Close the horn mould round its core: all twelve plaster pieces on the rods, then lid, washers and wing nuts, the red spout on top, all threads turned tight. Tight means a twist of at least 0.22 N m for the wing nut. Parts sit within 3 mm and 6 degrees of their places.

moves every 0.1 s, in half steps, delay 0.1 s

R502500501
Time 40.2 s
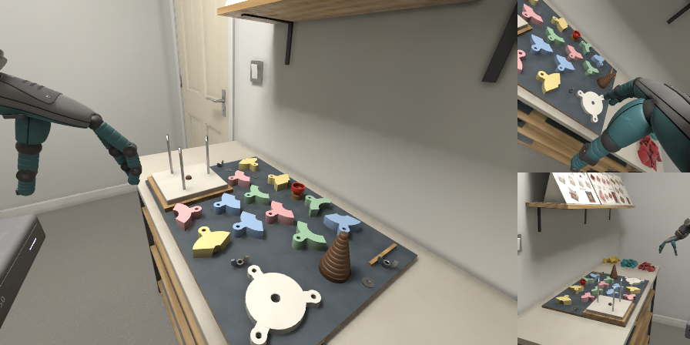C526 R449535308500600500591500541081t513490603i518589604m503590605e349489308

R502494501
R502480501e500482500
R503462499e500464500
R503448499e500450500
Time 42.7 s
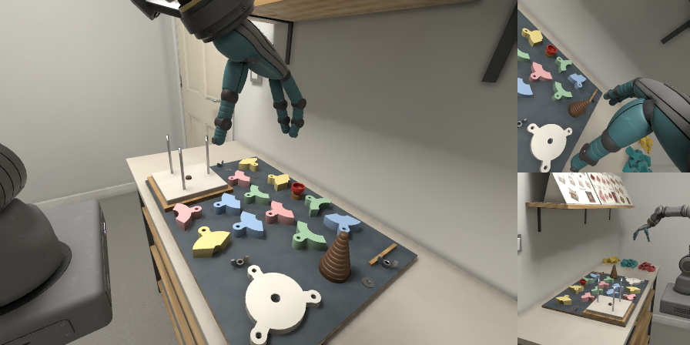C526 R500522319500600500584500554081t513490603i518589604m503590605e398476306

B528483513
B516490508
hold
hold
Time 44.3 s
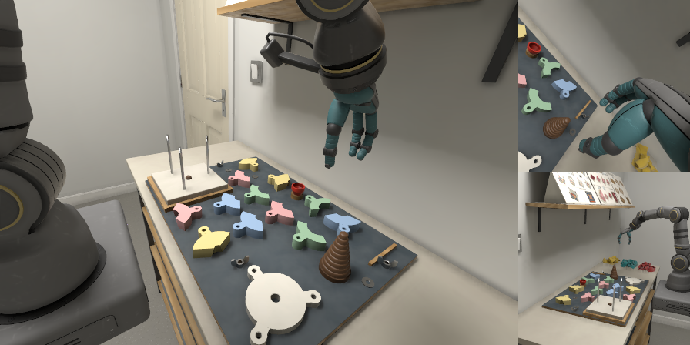C526 R531534329499600500577501564052t513508605i518572606m503572605e433477315

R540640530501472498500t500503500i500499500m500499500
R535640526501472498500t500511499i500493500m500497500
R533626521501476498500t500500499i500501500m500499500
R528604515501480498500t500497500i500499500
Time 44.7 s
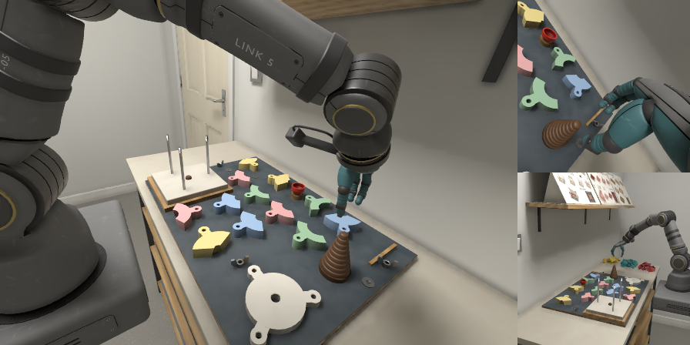C526 R539559334500600500565500576041t513515604i518568606m504569605e450483320

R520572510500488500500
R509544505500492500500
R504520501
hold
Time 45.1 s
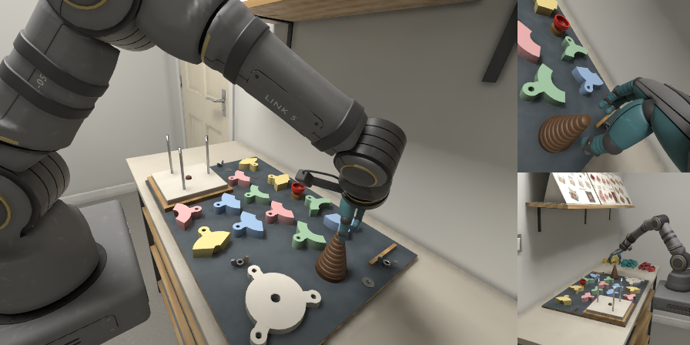C526 R542572336499600500559500581046t513510604i518569606m504569605e460490320

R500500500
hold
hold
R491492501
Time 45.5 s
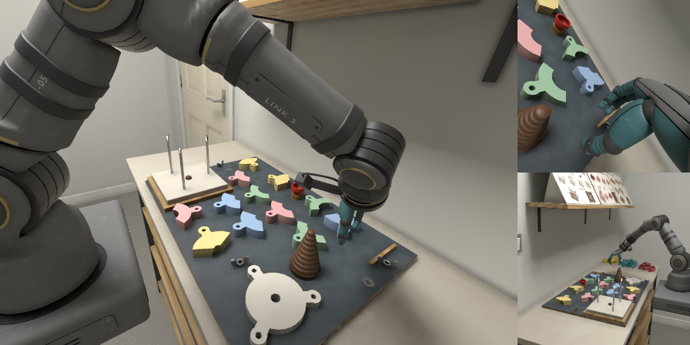C526 R542573336500600500558500581046t513510604i518569606m504569605e461490320

R478486502
R455482506
R439482509
R433490509
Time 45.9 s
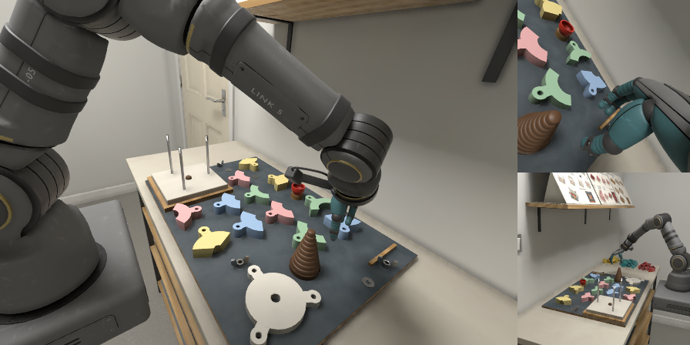C526 R537570336500600500558500581046t513510604i518569606m504569605e457487320

R439498509
R459508506
R478510502
R491508501
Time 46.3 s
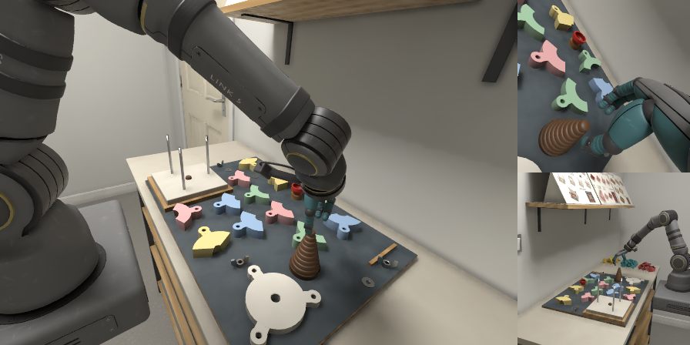C526 R527570338500600500558500581046t513510604i518569606m504569605e448482319

hold
hold
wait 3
R503510499
R503524499
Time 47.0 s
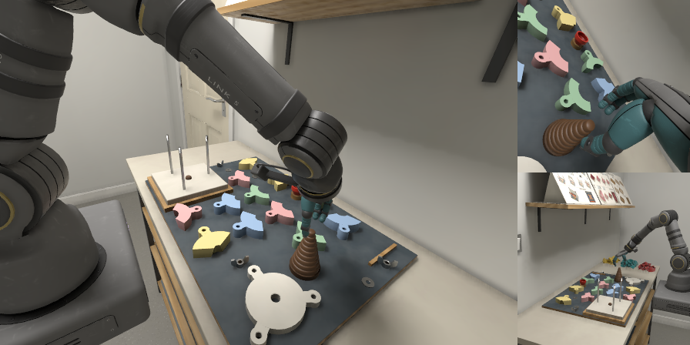C526 R526571338500600500558500581046t513510604i518569606m504569605e448482319

R502542501
R500554500
R500550500
R501536498
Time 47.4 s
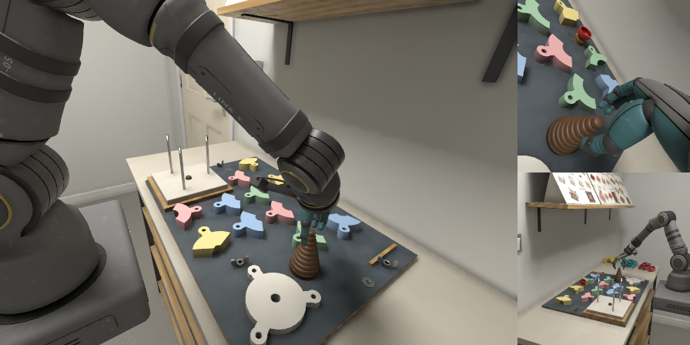C526 R526577338500600500558500581046t513510604i518569606m504569605e451484319

R500518500
hold
R500502500
hold
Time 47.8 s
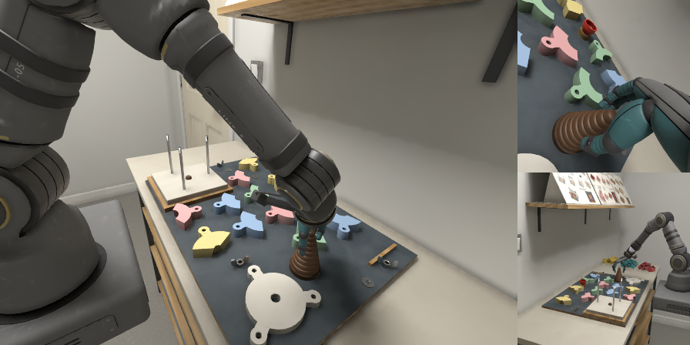C526 R526582338500600500558500581046t513510604i518569606m504569605e454485319

hold
R502502501t500505500i500495500m500495500
R500504500
R500504500t500505500i500495500m500495500
R500502500t500504500i500494500m500495500
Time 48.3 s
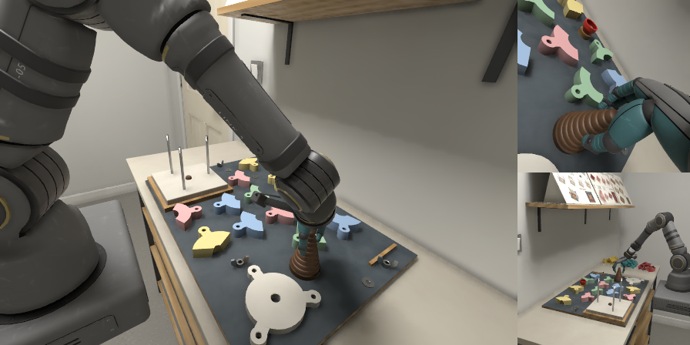C526 R526583338500600500558500581039t513514605i518565606m504565605e454485319

Rt500504500i500494500m500495500
Rt500504500i500494500m500495500
Rt500504500i500499500m500495500
Rt500504500m500495500
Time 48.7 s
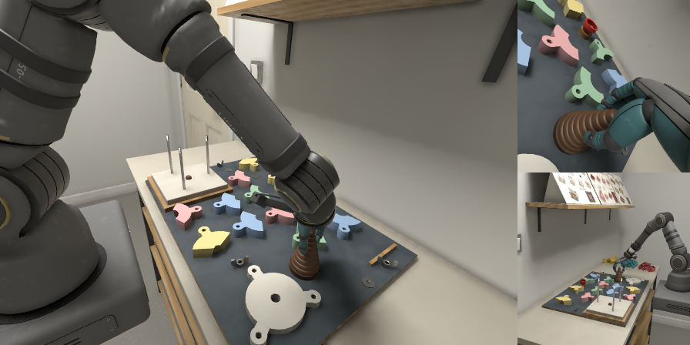C526 R526583338500600500558500581029t513518605i518559606m504559605e454485319

Rt500504499i500495499m500498499
Rt501510498i500489498m500496498
Rt501513497i500488497m500495498
Rm500495498
Rt501514497i499489497m500494498
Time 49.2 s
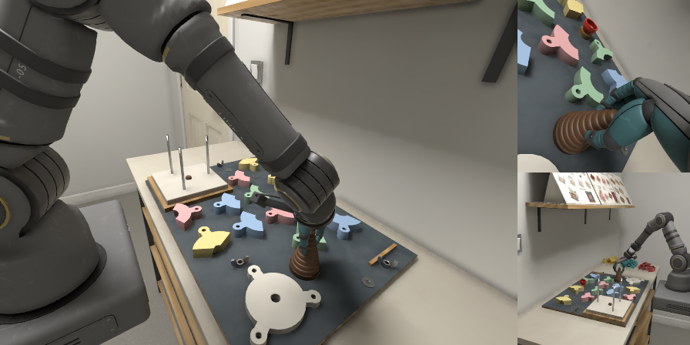C526 R526583338500600500558500581027t513519605i518558606m503558605e454485319

R500498500
R500486500
R501468503
R500436511
R501406520
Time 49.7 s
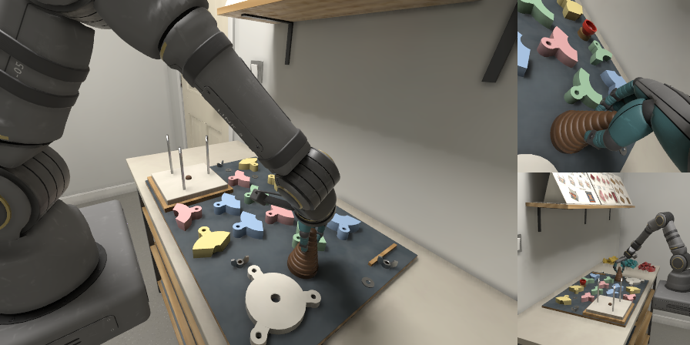C526 R526581338500600500558500581026t513519605i518557605m503557605e453485319

R499376532t501517496i499489497
R499358542t502519495i499487497
R497354559500498500500t502520494i499486496m501494498
R496364573
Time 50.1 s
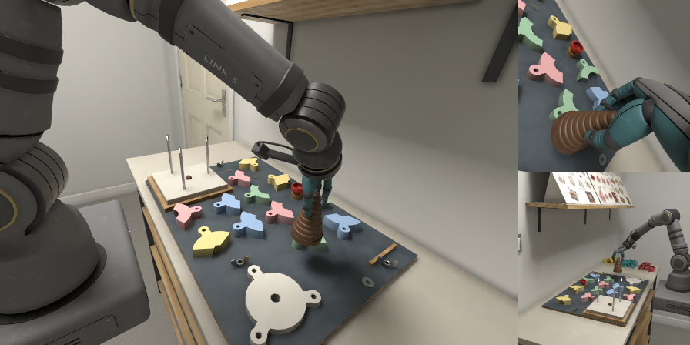C526 R526560343500600500558500581026t513519605i518557606m503557605e443480319

R492388595500496500500
R485414614500496500500
R472446635500494500500
R458470644500492500500
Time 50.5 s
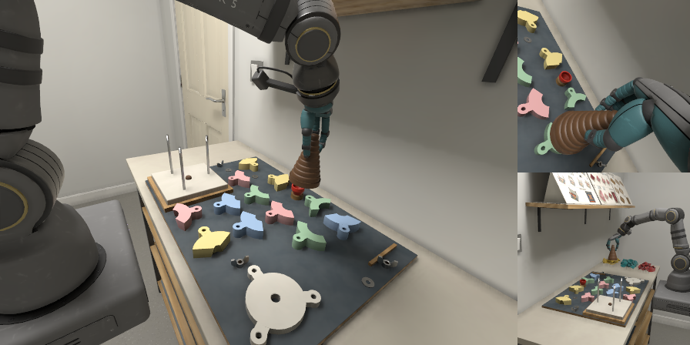C526 R524539360500600500556500583025t513519604i518557606m503557605e437478320

R442488647502490501500
R428494644502490501500
R412498636502490501500
R400498627500490500500
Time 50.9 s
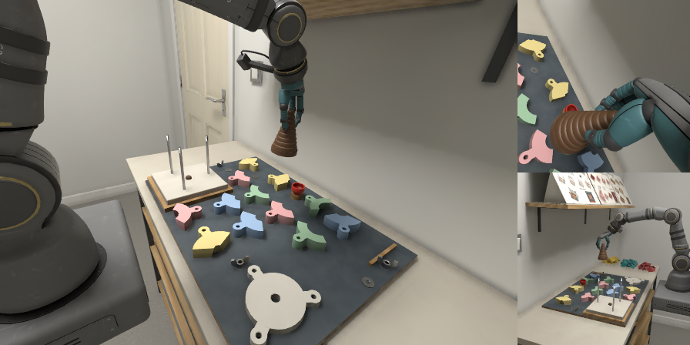C526 R514535387500600500552501586025t513519604i518557606m503557605e436478324

R386498613501490498500
R374498602501488498500
R361498584502486501500
R355498567502484501500
